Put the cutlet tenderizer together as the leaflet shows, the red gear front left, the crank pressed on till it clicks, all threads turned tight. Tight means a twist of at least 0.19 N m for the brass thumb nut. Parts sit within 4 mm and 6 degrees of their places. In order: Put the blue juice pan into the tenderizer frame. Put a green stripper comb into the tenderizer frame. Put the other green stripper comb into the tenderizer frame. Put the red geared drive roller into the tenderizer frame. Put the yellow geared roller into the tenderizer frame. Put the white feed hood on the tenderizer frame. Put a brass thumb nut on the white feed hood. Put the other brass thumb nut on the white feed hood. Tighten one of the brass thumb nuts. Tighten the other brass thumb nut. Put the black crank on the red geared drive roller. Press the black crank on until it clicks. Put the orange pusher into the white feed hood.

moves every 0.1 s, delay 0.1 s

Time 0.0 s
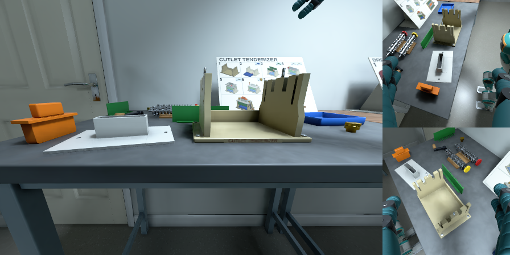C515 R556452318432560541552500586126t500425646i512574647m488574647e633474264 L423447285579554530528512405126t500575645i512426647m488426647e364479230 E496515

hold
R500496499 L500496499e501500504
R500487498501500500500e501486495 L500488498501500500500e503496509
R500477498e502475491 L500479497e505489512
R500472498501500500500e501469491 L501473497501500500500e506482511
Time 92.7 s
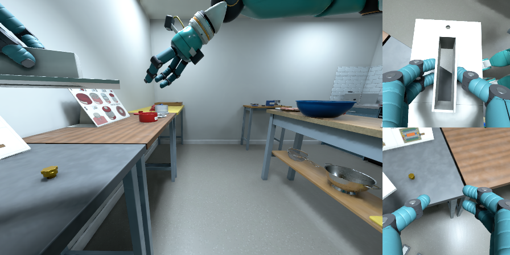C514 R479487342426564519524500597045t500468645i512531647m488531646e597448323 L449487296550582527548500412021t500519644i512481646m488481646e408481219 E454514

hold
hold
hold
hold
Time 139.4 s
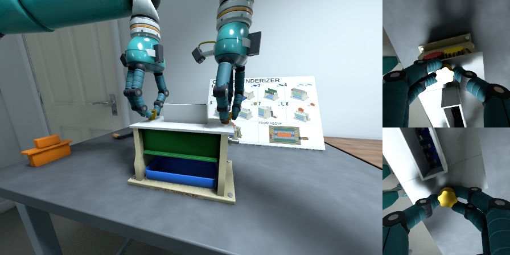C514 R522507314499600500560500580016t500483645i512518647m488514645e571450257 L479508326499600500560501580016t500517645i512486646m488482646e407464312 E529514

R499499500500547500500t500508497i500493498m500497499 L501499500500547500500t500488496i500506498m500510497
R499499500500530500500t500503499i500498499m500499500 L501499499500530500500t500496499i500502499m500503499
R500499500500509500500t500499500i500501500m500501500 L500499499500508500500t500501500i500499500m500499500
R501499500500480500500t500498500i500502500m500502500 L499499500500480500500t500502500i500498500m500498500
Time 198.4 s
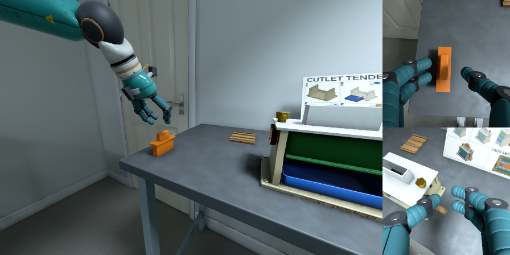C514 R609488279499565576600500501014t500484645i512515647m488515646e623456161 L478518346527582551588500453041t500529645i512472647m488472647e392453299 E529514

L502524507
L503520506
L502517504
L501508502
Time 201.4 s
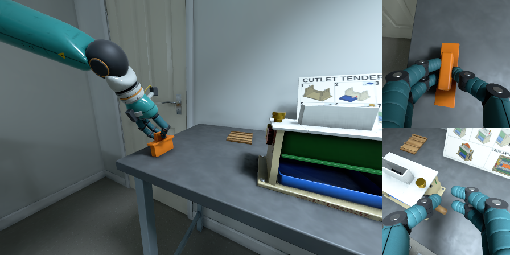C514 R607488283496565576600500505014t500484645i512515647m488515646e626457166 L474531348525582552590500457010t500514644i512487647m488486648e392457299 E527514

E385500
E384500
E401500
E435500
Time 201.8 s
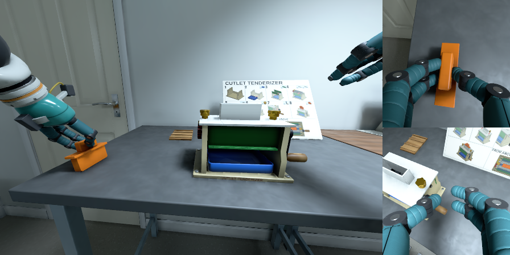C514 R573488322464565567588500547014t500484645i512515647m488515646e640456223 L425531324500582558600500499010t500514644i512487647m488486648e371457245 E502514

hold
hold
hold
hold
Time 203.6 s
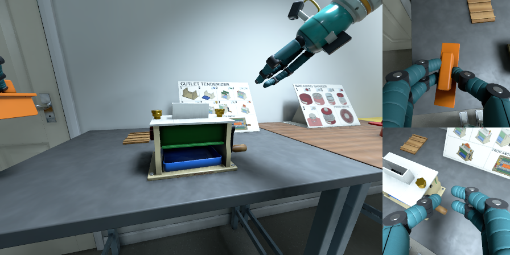C514 R550488335450565558575500566014t500484645i512515647m488515646e637457254 L415492307496582558600502504010t500513644i512487647m488486648e373448213 E489514

L542469513500519501500
L547478514501521501500
L549484515501523501500
L550490516500524502500
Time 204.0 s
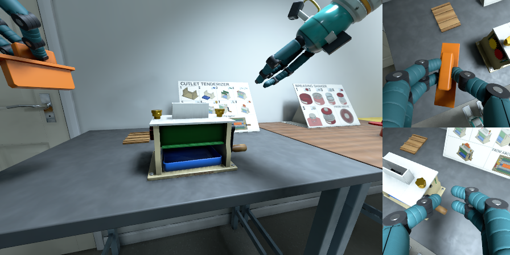C514 R550488335450565558575500566014t500484645i512515647m488515646e637456254 L434480313512582556597503475010t500513644i512487647m488486648e377443224 E489514

L551494517501524502500e518498535
L552498517501523501500e520498534
L552500517501523501500
L552501516501524501500
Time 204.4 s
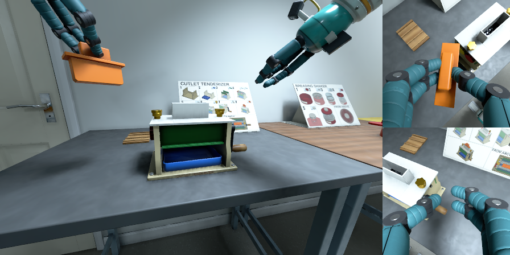C514 R550488335450565558576500566014t500484645i512515647m488515646e637456254 L457478320529582549582506443010t500513644i512487647m488486648e385442239 E489514

L552501516501524500500
L552503517501524500500
L552505517502524501500t500470483i500532481m500535478
L550509517502523501500
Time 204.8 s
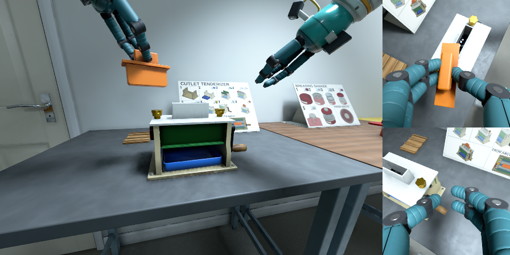C514 R550488335450565558576500566014t500484645i512515647m488515646e637456254 L480479327544582537556507418010t500513644i512487647m488486648e397446256 E489514

L547513516501522500500
L538514512501518500500
L528513509502513500500
L516508505501508500500
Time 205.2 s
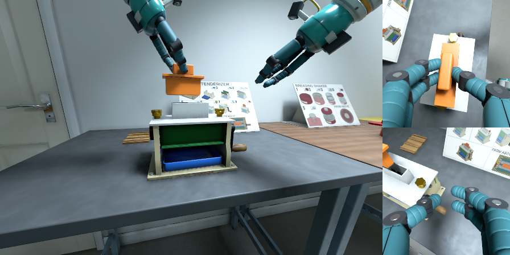C514 R550488335450565558576500566014t500484645i512515647m488515646e637456254 L498484333552582524530509405010t500513644i512487647m488487648e413452269 E489514

hold
hold
L499499500501499500500
hold
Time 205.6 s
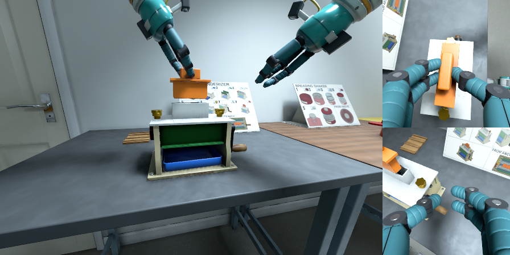C514 R550488335450565558575500566014t500484645i512515647m488515646e637456254 L501485334553582522525509404010t500513644i512487647m488487648e417454271 E489514

hold
L500503501503499500500
L501506502505498500500t500471484
L500508501
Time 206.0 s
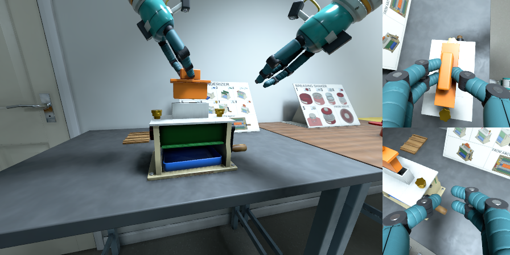C514 R550488335450565558575500566014t500484645i512515647m488515646e637456254 L501486334553581525526513404010t500514644i512487647m488487648e416454271 E489514

L500509500501500500500e497500499
L500512500
L500513500
L500515500
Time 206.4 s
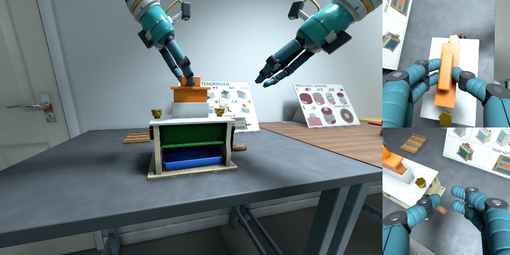C514 R550488335450565557575500566014t500484645i512515647m488515646e637456254 L501490334553581527527514405010t500514644i512487647m488487648e415454270 E489514

L500517500
L500515499
L500511500
L500506500
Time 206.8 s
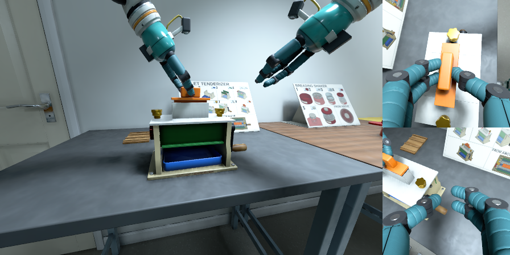C514 R550487335450565558575500566014t500484645i512515647m488515646e637456254 L501497334553581527527514405010t500514644i512487647m488487648e414458271 E489514

hold
Lt500471485m500536477
hold
Lt500478489i500525486m500528484
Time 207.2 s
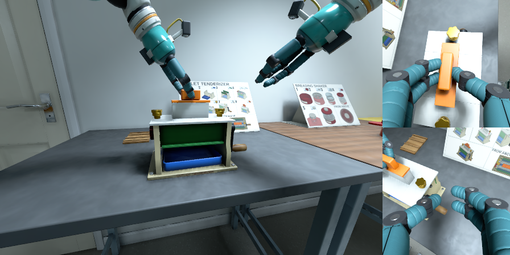C514 R550487335450565558575500566014t500484645i512515647m488515646e637456254 L501498334553580527527514405010t500514644i512487646m488487648e414459271 E489514

Lt500492497i500509497m500510496
Lt500500499i500499500m500499500
Lt500502500i500498500m500497500
Lt500503500i500497500m500496500
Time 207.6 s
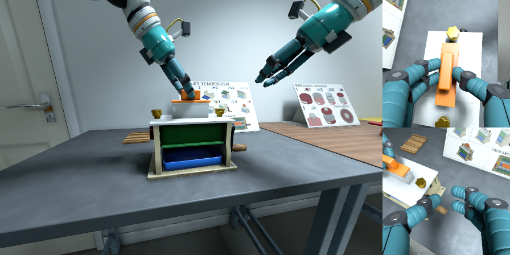C514 R550487335450565558575500566014t500484645i512515647m488515646e637456254 L501498334553581527527514405013t500516644i512485647m488486648e414459271 E489514

Lt500503500i500496500m500495500
Lt500510501i500491500m500490500
Lt500508501m500492499
Lt500505501m500495499
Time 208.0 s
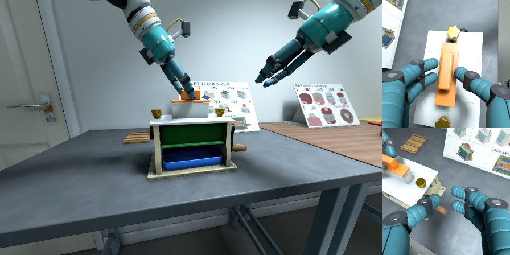C514 R550487335450565558575500566014t500484645i512515647m488515646e637456254 L501498334553581527527514405027t500522645i512479647m488478648e414459271 E489514

hold
L499499500
L497491498
L493481496
L487475494500498500500
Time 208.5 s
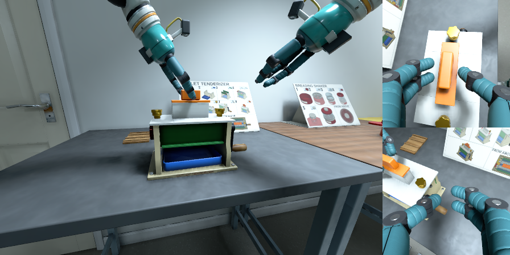C514 R550488335450565557575500566014t500484645i512515647m488515646e637456254 L501496334553581527527514405033t500525645i512475647m488475647e413458270 E489514

L480476493500496499500
L468483490499491497500
L458492487499487496500
L452498485499485495500
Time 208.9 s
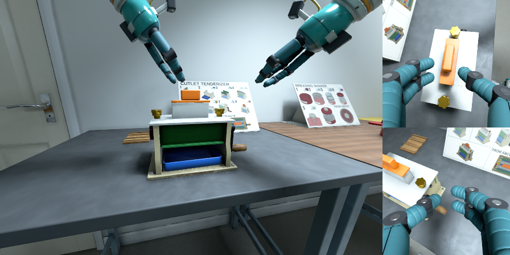C514 R550488335450565558575500566014t500484645i512515647m488515646e636456254 L492487331552580530534513407033t500525645i512475647m488475647e406454265 E489514

L451500485500484495500e460497463
L451501486500484495500e463496460
L452501485500484495500
L451502485500483495500
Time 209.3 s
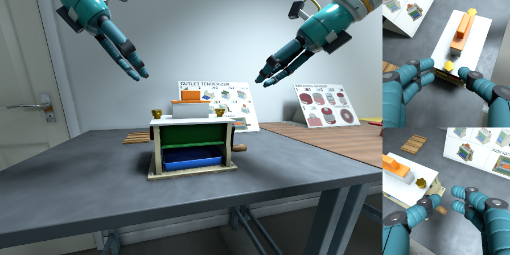C514 R550488335450565558575500566014t500484645i512515647m488515646e637456254 L471487325549576543556510417033t500525645i512475647m488475647e388453249 E489514

L451501485501483495500
L451501485501484495500
L452501485501484495500
L452501486502483495500
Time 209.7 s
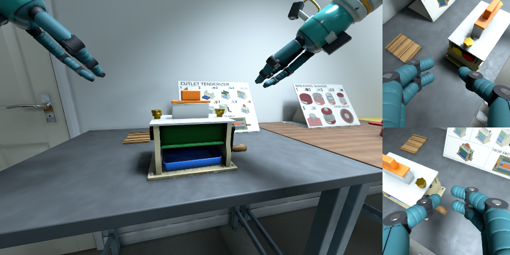C514 R550488335450565557575500566014t500484645i512515647m488515646e637456254 L450487318543572555575506434033t500525645i512475647m488475647e376453230 E489514

L452502486502483495500
L453502486502484496500
L456501486502485497500
L464501489502488497500
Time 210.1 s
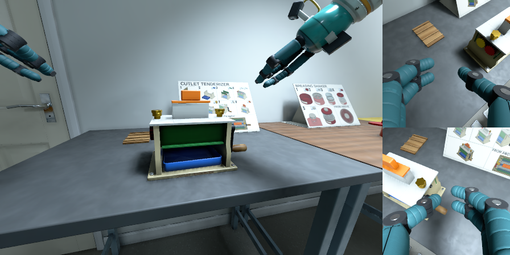C514 R550488335450565557575500566014t500484645i512515647m488515646e637456254 L429488312532567567589502455033t500525645i512475647m488475647e371451210 E489514

L474501492502491498500
L486500497
L496500499
L500500500500500500500
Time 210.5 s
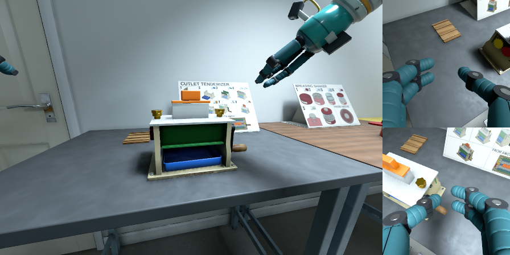C514 R550488335450565558575500566014t500484645i512515647m488515646e637456254 L417488309525564572595500468033t500525645i512475647m488475647e371449199 E489514

hold
hold
hold
hold
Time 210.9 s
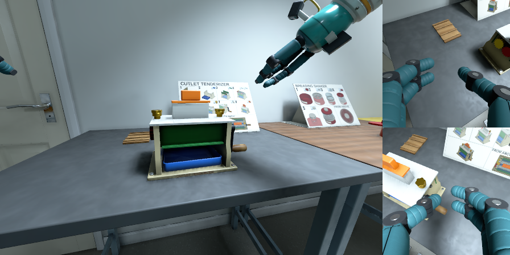C514 R550488335450565558575500566014t500484645i512515647m488515646e637456254 L417488309525564572595500468033t500525645i512475647m488475647e371449199 E489514

hold
hold
hold
hold
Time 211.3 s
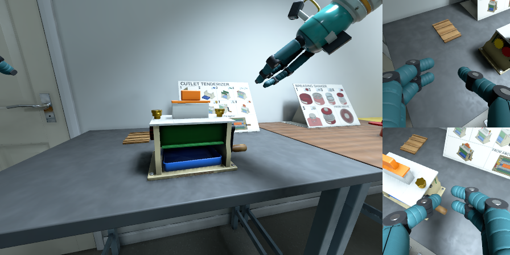C514 R550488335450565558575500566014t500484645i512515647m488515646e637456254 L417488309525564572595500468033t500525645i512475647m488475647e371449199 E489514

done
